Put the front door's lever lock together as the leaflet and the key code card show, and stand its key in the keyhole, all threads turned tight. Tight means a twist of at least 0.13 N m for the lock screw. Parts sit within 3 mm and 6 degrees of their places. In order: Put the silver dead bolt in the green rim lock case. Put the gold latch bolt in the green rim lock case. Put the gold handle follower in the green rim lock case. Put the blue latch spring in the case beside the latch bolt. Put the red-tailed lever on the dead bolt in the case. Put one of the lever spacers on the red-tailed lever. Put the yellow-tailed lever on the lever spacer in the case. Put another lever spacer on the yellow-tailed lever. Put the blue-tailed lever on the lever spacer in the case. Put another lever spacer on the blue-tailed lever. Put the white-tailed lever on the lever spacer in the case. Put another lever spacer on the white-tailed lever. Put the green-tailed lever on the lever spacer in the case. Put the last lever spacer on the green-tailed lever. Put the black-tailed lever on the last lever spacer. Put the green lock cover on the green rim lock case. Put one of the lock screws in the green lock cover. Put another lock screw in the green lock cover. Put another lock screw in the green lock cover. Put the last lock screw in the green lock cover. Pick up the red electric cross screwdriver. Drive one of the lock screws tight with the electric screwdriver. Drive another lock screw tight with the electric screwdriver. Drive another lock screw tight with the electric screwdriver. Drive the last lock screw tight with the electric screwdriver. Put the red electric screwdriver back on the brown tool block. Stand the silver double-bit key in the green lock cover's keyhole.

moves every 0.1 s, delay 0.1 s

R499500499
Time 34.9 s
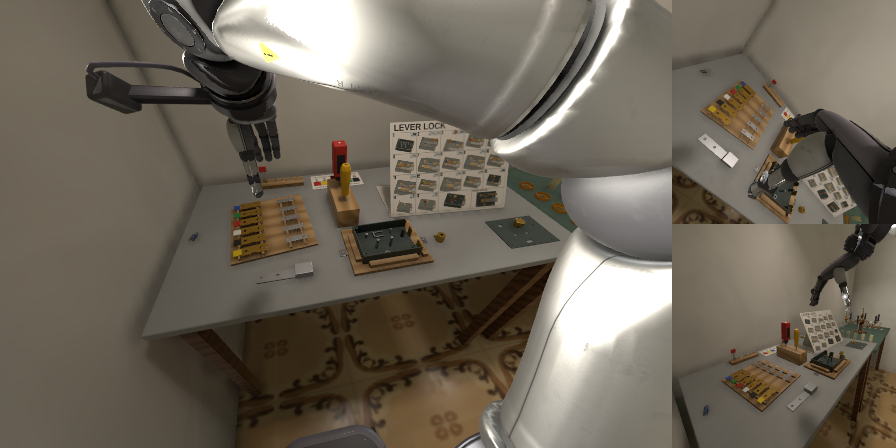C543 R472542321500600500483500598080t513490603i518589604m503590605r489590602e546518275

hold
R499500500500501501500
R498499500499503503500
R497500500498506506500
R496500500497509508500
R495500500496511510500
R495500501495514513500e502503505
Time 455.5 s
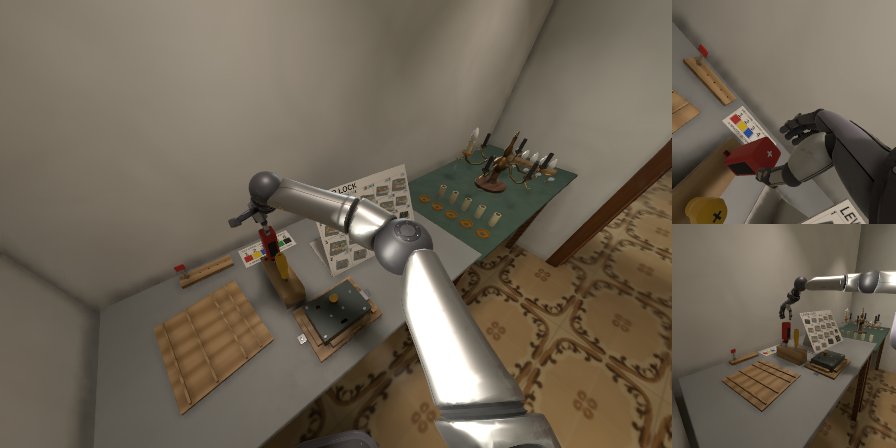C543 R447610364501600501442500582056t513505604i518574605m504574606r490574602e527568308

R522496458500508500500
R519499464500506500500
R511500477
hold
R500500496
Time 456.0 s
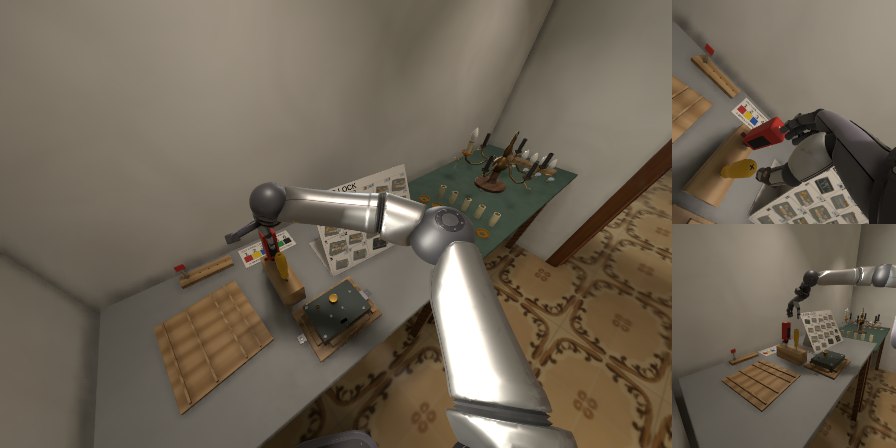C543 R455607349501600502450499587056t513505604i517574605m504574606r490574602e539563308

R499500499499500500500
hold
R500499499
hold
Rt500498501i500502501m500501500r500499500
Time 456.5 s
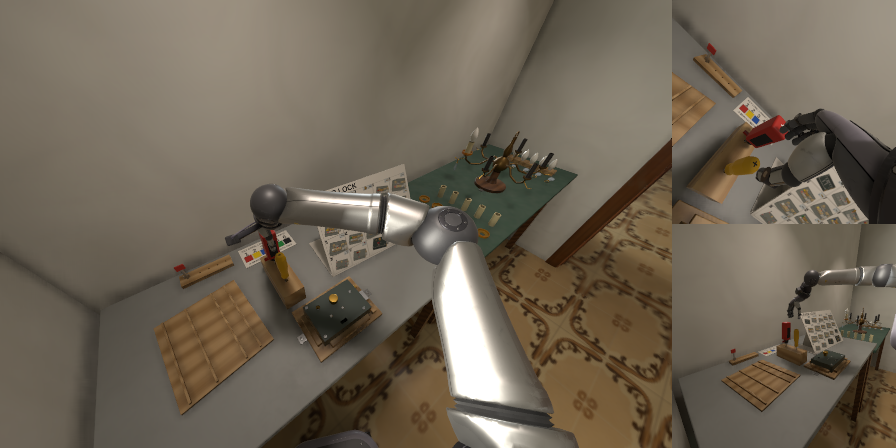C543 R455607349501600501450500587056t513505604i517574605m504574606r490574602e540563308

Rt500494501i501507501m500505500r500486497
Rt500489500i502511500m501511500r501467482
Rt500487499i502510499m501514500r502462462
Ri502508498m501511499r502475459
Rr501491471
hold
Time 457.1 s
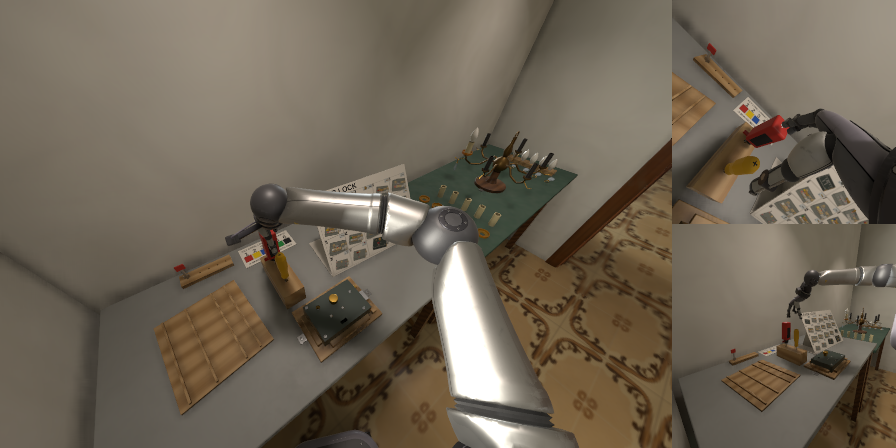C543 R456607349501600501450500587080t513491604i520587605m505587606r491534569e540563308

Ri500502499r500500496
hold
B503500504
B512500515
B525500530
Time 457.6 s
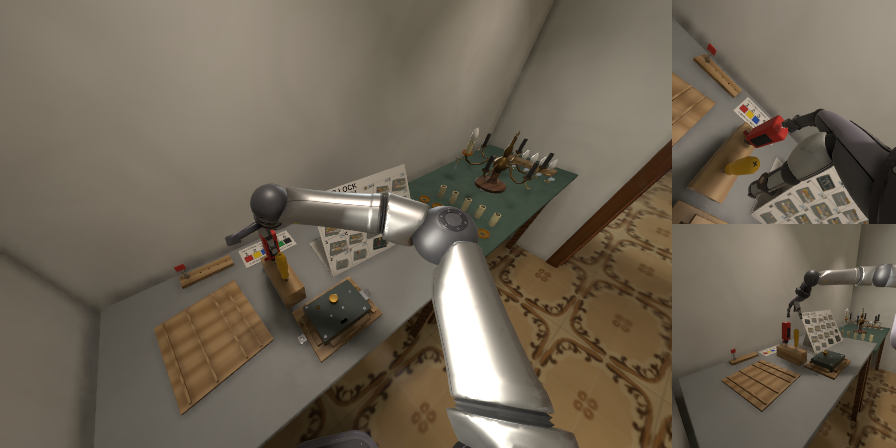C543 R456607349501600501450500587080t513490603i520586605m505589605r491534556e540563308

B538500545
B549500557
B555501566
B558502570
B557502569
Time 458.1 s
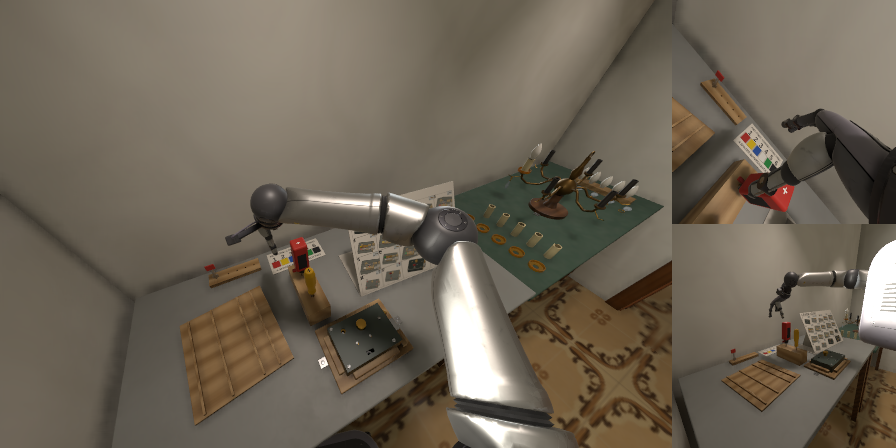C543 R455607349501600501450500587080t513490603i520586605m505589605r491534556e537563312

B554502565
B547501557
B538501546
R500498496 B525500532
B512500516
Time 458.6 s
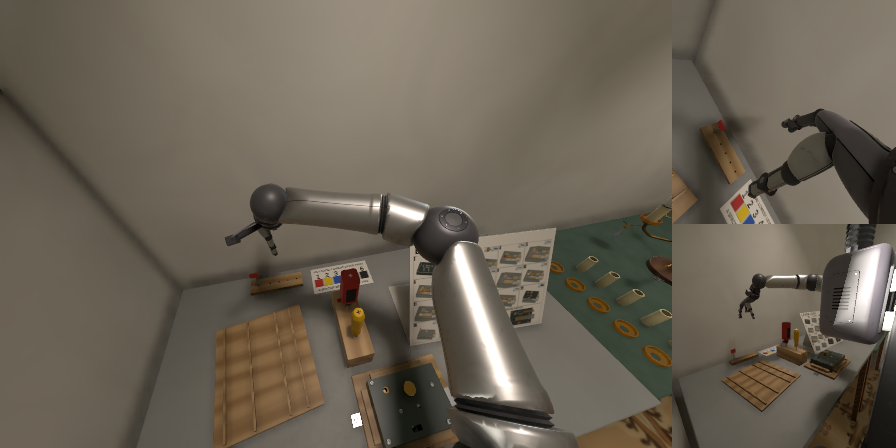C543 R456608348501600500450500587080t513490603i520586605m505589605r491534556e540562306

hold
hold
hold
hold
hold
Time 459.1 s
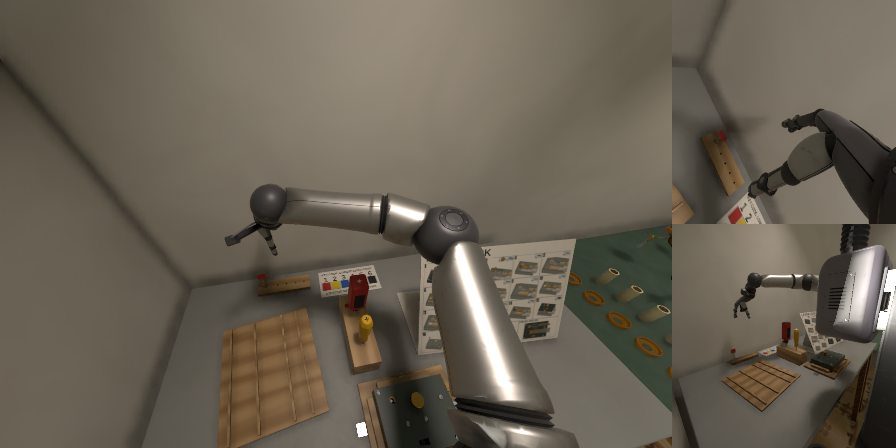C543 R455607349501600501450500587080t513490603i520586605m505589605r491534556e540563308

hold
hold
hold
hold
hold
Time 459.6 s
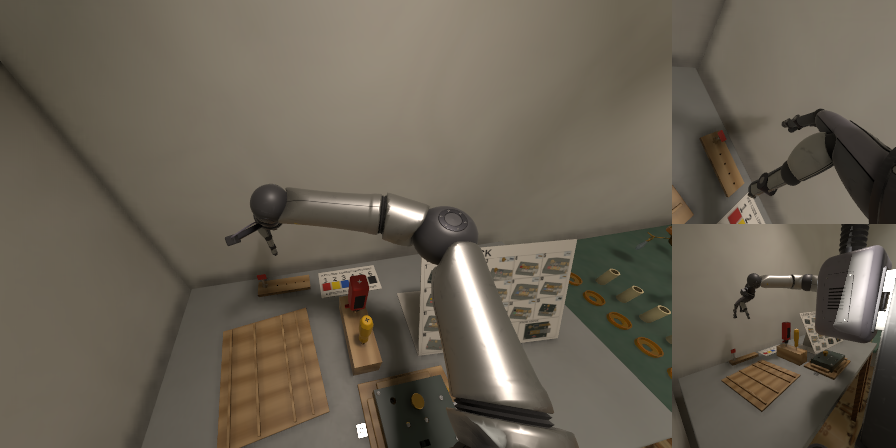C543 R455607348501600501450500587080t513490603i520586605m505589605r491534556e540563308

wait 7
R494514499500503500500t500513501i500493500m501491500
R487530499500506500500t500516501i500489500m501487500
R479549499500512500500t500515501m500487501
R474560499500516501500t500512500i500490499m500487500
R471566501500519501500t500514500i500488500m500488500
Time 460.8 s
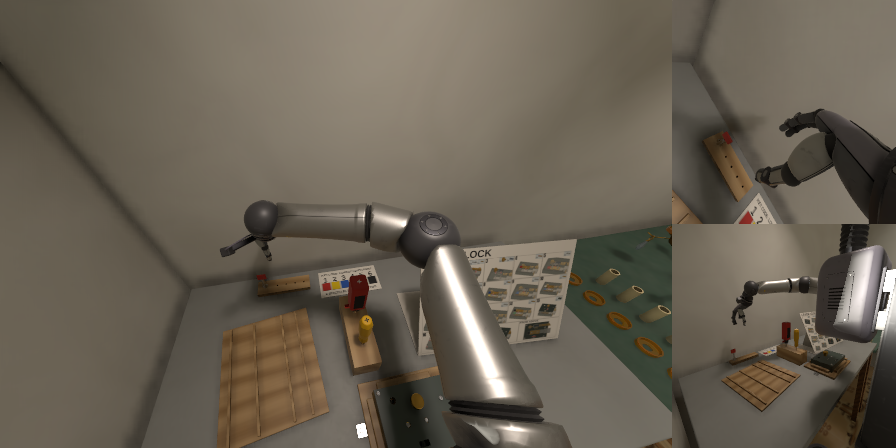C543 R451619349501600500459500591058t513505605i520576605m505577605r491534556e535566308

R471566504500519501500t500514500i500487500m500488500e453538495
R476560505501517500500t500512500i500488500m500488500e457539491
R482551506501513500500t500509500i500488500m500488500
R490533504t500503499i500498500m500498499r500500499
Rt501515495i499492498m500493497r500500498
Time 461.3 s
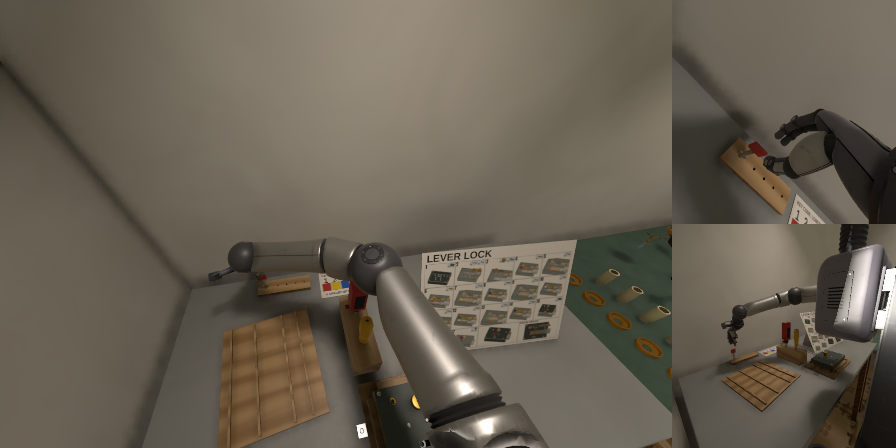C543 R441646351501600500482500598023t513522605i520558605m505558605r491534556e517581306

Rt500502499i500498499m500498499r500500499
Rt501514496i499491498m500491498r500500499
Rt499495502i501501501m500501502r500500501
Rt500502500i500499500m500499500
R499503499t501512496i499494498m499494498r500500498
